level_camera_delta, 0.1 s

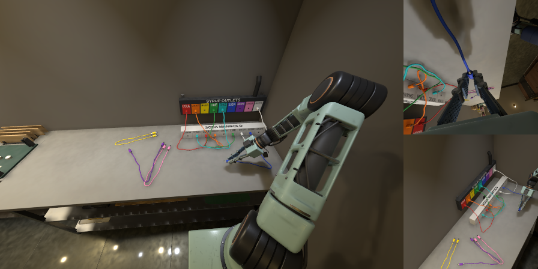R 174 653 467, -63 78 2, -4 0 -100, 14. Base. Head -4 44. Camera 757, 0 69 72, 100 0 0

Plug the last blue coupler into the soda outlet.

R503464525500518501486 B500500500 E501501
